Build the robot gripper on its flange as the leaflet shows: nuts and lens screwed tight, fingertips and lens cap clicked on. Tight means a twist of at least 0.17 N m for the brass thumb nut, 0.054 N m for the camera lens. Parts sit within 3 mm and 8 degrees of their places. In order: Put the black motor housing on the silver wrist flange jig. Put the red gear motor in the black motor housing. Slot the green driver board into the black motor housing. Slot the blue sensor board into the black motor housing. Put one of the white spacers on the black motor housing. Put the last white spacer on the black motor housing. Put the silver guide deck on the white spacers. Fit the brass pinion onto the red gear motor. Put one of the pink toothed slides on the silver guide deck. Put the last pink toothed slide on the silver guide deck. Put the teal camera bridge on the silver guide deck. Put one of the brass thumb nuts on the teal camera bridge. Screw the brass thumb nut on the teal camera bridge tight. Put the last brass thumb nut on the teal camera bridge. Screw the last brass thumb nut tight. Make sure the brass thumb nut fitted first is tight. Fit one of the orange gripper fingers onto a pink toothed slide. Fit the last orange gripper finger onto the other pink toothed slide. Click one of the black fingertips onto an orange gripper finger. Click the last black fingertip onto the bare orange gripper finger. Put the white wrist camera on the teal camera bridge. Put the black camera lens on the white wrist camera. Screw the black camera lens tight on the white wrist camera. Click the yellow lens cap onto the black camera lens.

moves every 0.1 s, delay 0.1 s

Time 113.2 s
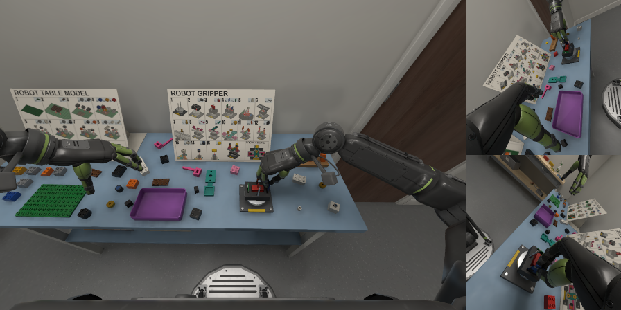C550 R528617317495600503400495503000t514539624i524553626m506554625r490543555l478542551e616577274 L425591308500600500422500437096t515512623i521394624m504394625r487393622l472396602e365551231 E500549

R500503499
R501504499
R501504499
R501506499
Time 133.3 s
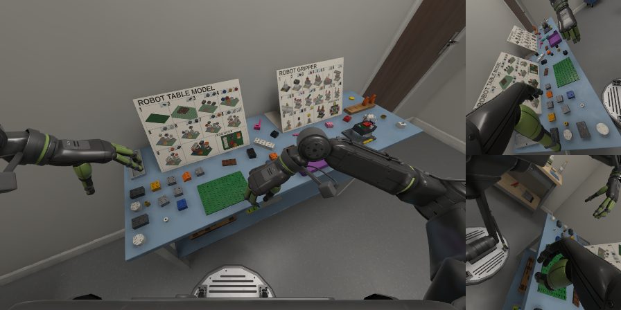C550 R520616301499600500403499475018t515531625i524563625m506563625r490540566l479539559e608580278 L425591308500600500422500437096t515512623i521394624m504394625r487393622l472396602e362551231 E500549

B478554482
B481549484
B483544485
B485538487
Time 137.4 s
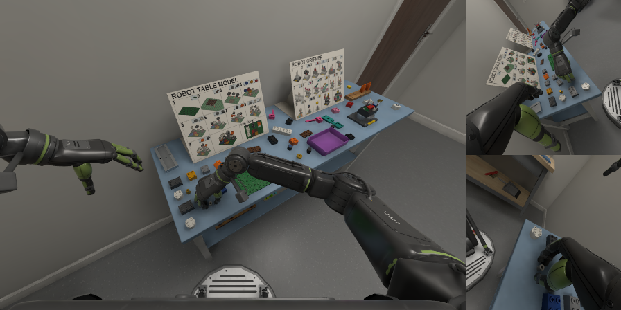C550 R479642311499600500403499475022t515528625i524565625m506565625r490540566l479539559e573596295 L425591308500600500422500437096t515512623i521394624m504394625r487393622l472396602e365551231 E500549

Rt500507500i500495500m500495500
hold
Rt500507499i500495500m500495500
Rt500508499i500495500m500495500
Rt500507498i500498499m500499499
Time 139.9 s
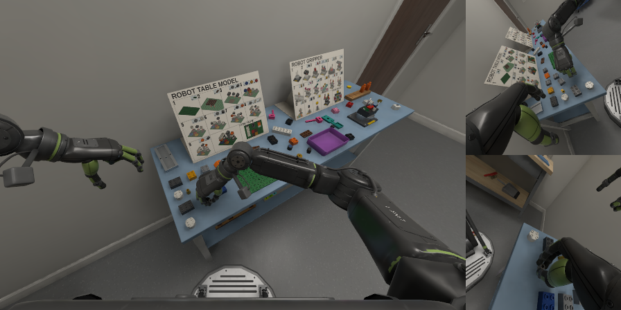C550 R483634311498600500403498478003t515539624i524557625m506557624r490543556l478541551e579592296 L425597316501600500421500438076t515499624i524409626m506407625r490460566l479461560e366553239 E500549

R546475497500514500500 L501527542t500498500i500501500m500501500
R549476496499514500500 L501528543501502501500t500489501i500507500m500505500r500500498l500500499
R550477496499514500500 L500528543t500498500i500499500m500501500r500500499l501500500
R550477496500514500500 L499528544501501500500t500489500i500504500m500506500r500500499l500500499
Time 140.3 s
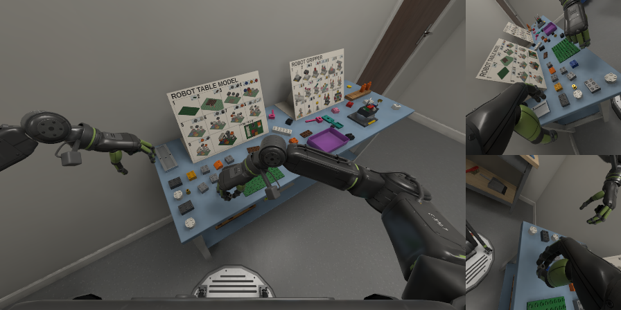C550 R504623309498600500400498499003t515539624i524557625m506557624r490543556l478541551e599587287 L425609335500600499420500440064t515491625i524413626m506412625r490460565l479461559e369559256 E500549

R549477496500514500500 L499528544501501500500t500504500i500498500m500499500r500500501l500500501
R549478496500513500500 L500528544501502501500t500504500e519514539
R550478496500513500500 L500528544e522513538
R550477496499514500500 L500527544501501501500
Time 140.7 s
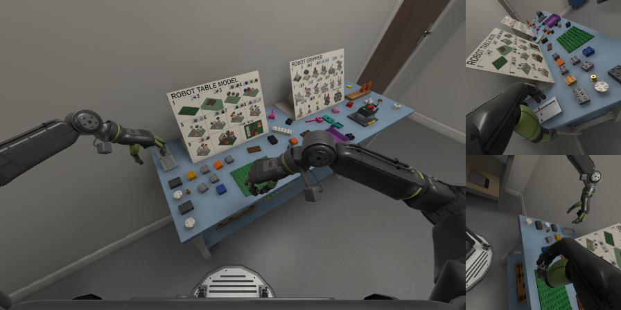C550 R525614308498600501402498520003t515539624i524557625m506557624r490543556l478541551e617578272 L425622355500600499419500442069t515495625i524411626m506411625r490460566l478461560e378566273 E500549

R550477496499514500500 L500529539501501500500
R550478496500514500500 L500530533501501500500
R549477495500514499500 L499525520
R549477495499514499500 L499519508
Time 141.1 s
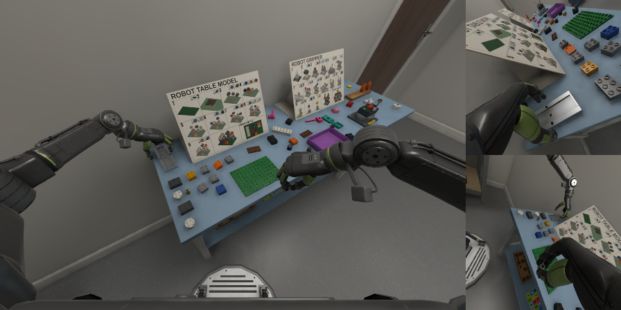C550 R546604306499600501408498540003t515539624i524557625m506557624r490543556l478541551e629565252 L425635368500600499418500443069t515495625i524411626m506411625r490460566l478461560e388573285 E500549

R549477495500514500500 L499511501
R549478496500513500500 L500505499
R546479496500512500500t501510497i498493498 L499501500
R539481497500511500500
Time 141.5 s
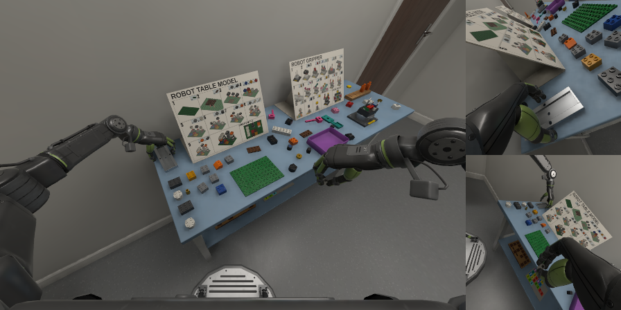C550 R567595305499600501418498558003t515539624i523557625m506557624r490543556l478541551e633551232 L424639369500600500418500443069t515495625i524411626m506411625r490460566l478461560e390575286 E500549

R529486498500508500500
R518491498499505500500
R508496499499503500500 L500499499
hold
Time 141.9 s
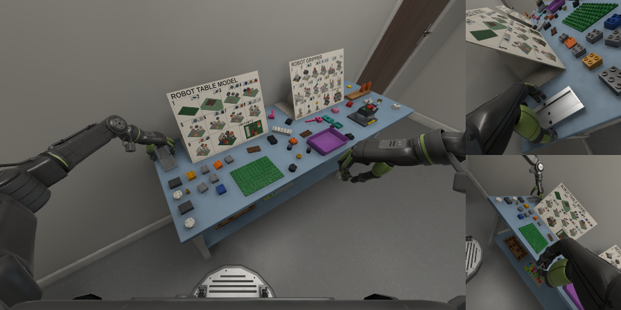C550 R576591305498600501424498565003t514538624i523556625m506557624r490543556l478541551e633546224 L425639369500600500418500443069t515495625i524411626m506411625r490460566l478461560e390575286 E500549

Ri499494497m500496498
hold
Rt501510497
Rt501511496
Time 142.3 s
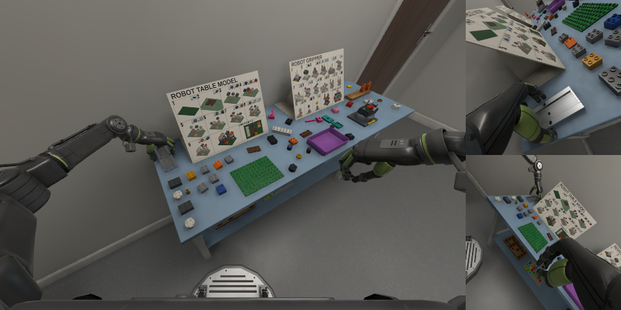C550 R576591305499600501424499565003t514538624i523556625m506557624r490543556l478541551e633546224 L425639369500600500418500443069t515495625i524411626m506411625r490460566l478461560e390575286 E500549

R499499498 L499499499
R498499499
Rm500495498 L499499499
hold
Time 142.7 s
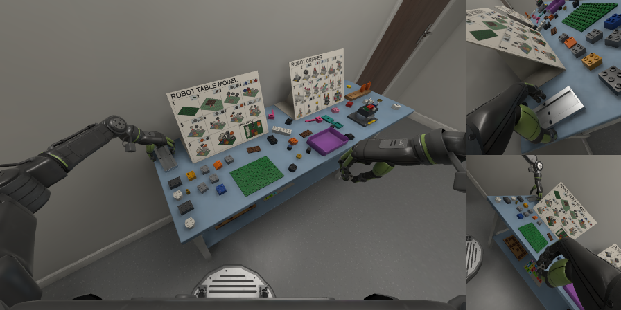C550 R576591305499600501424499565003t514538624i523556625m506557624r490543556l478541551e633546225 L424639369500600500418500443069t515495625i524411626m506411625r490460566l478461560e390575286 E500549

hold
L501504500501502500500
L502509500501503500500
L502507500
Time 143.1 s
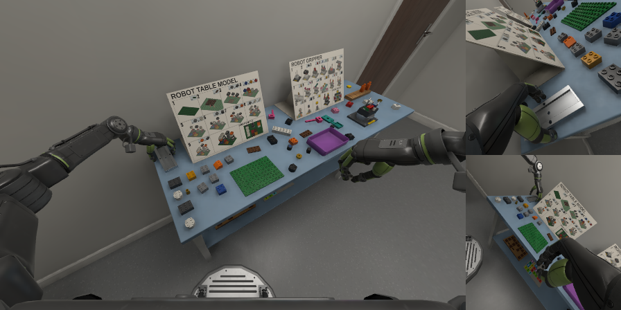C550 R576591305499600501424499565003t514538624i523556624m506557624r490543556l478541551e633546225 L425641370500600501417500445069t515495625i524411626m506411625r490460566l478461560e391577286 E500549

hold
L500499499
R500499498
Lt500495500i500504500m500506500
Lt500489500i500510500m500512500
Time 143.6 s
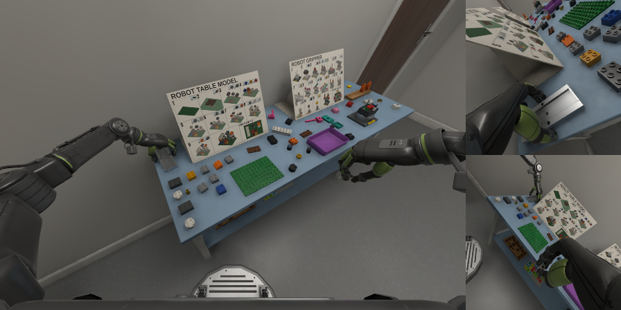C550 R576591304499600501424499565003t514538624i523556625m506557624r490543556l478541551e633546224 L425642370500600501416500445069t515495625i524411626m506411625r490460566l478461560e391577286 E500549

Li500511500m500512500
Lt500491500i500510500m500501500
Lt500495500i499500500m500503499r500500499l500500499
L499499499t501481497i499506499m500509497r500500497l501500497
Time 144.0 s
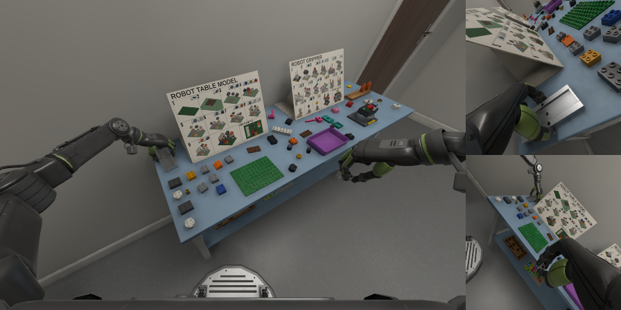C550 R576591304499600500424499565003t514538624i523556624m506557624r490543556l478541551e632546224 L425642370500600501417500445055t515488625i524419626m506418626r490460566l478461560e391577286 E500549

Lt502469493i499512498m500516496
Li499514498r500500497l501499497
Lt502467491i499518497m500520495r500500497l501499497
Lt502468492r500500497
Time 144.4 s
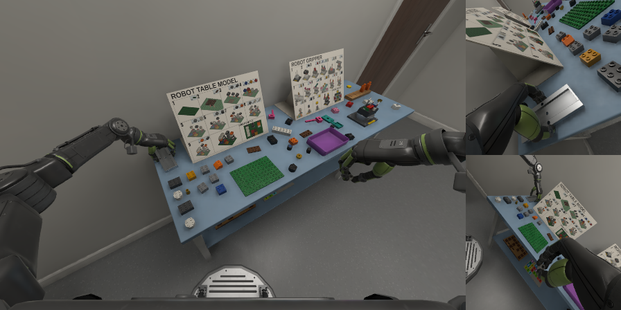C550 R576591304499600501424499565003t514538624i523556625m506557624r490543556l478541551e633546224 L425642370500600501417500445052t516486624i524419625m507419625r490460562l479460556e391577287 E500549

Lm499520495r500500497l500500498
Lt502467492r500500497l500500498
hold
R498499499 L499497499r500499498l500499498
R492499502500497500500 L499486498
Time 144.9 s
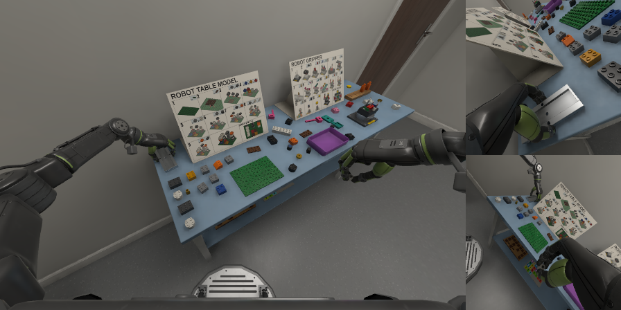C550 R576591304499600500424499565003t514538624i523556624m506557624r490543556l478541551e633546224 L425642370500600501416500445052t516487625i524419625m506420625r490460559l479460553e391577286 E500549

R486499505500495500500 L500474494
R481499508501493500500 L500468482r499499498l500499499e479481484
R478499508501492500500 L500467467500499500500
R480498507500494500500 L500468457500498500500
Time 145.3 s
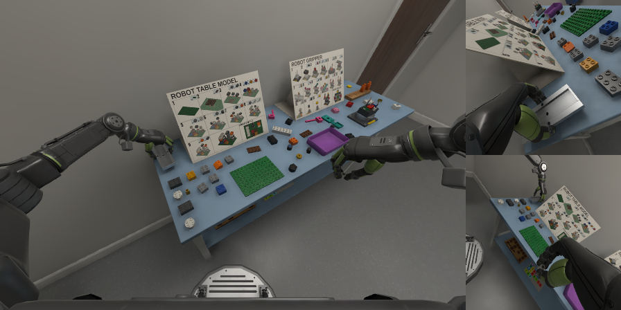C550 R569591307499600501419498558003t514538624i523556624m506557624r490543556l478541551e633553234 L425632364499600501417500445052t516487625i524420625m506420625r490459557l478459552e382570279 E500549

R485498504500496499500 L500471454500498500500r500498499
R492499502 L500473453499498500500
R498499500500499500500 L501473454499498500500
L502473455500498500500
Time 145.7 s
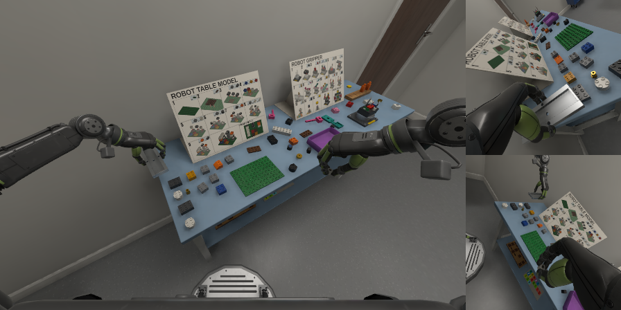C550 R564591310499600501416499554003t514538624i523556624m506557624r490543556l478541551e633556241 L425620345499600501418500442052t516487625i524420625m506420625r490457556l478458551e372563263 E500549

L501475459
L500480468499499499500
L500486478
L501492489499499500500
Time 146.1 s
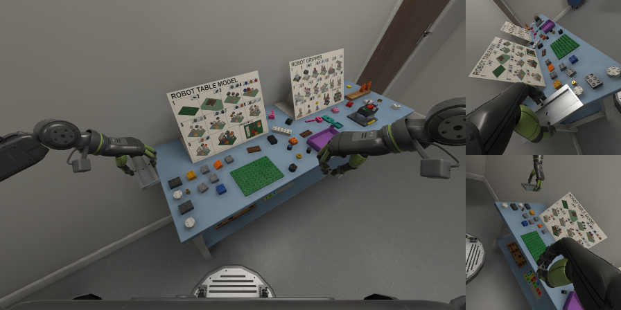C550 R564591310499600500416499554003t514538624i523556624m506557624r490543556l478541551e633556241 L424611330499600501420500440052t516487625i524420625m506420625r490457556l478458551e367558251 E500549

hold
Rt503511497
hold
hold
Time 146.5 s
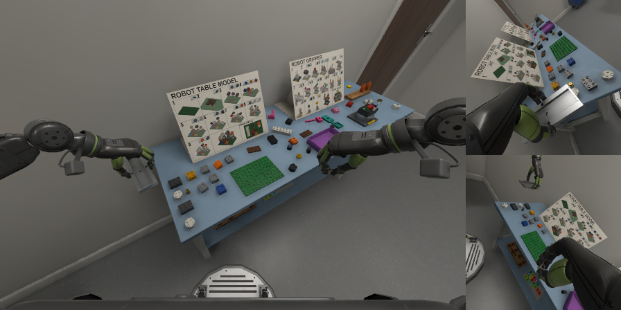C550 R564591310499600500416499554003t514538624i523556625m506557624r490543556l478541551e633556241 L425610328499600501420500440052t516487625i524420625m506420625r490457556l478458551e367558250 E500549

B501498500
B504493500
B507488500
B510483500
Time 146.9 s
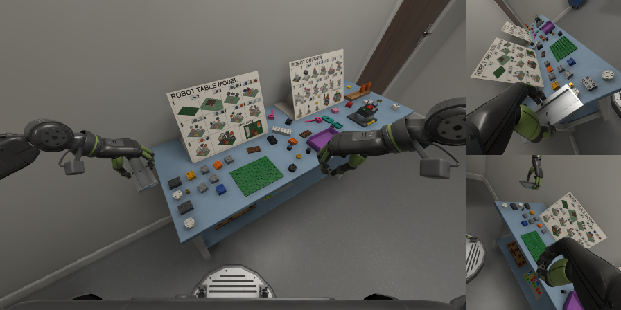C550 R564591310499600501416499554003t515538624i523557625m506557624r490543556l478541551e635556242 L425610328500600501420500440052t516487625i524420625m506420625r490457556l478458551e369558251 E500549

Rt501510496 B513479500
L502498500 B515475500
R501500500 B517470500
B520466500
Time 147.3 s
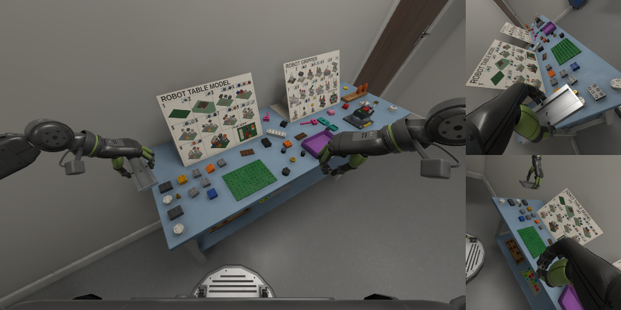C550 R564591310499600500416499554003t515538624i523556625m506557624r490543556l478541551e635556242 L425610328499600501420500440052t516487625i524420625m506420625r490457556l478458551e369558251 E500549

B523462500
B525458500
Lt501466492m500518496 B527454500
B529451500
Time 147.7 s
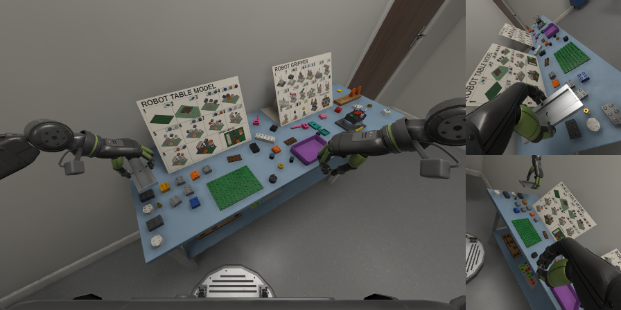C550 R564591310499600501416499554003t515538624i523556625m506557624r490543556l478541551e636556243 L425610328499600501420500440052t516487625i524420625m506420625r490457556l478458551e370558252 E500549

B530448500
B532445500
B533443500
B535441500
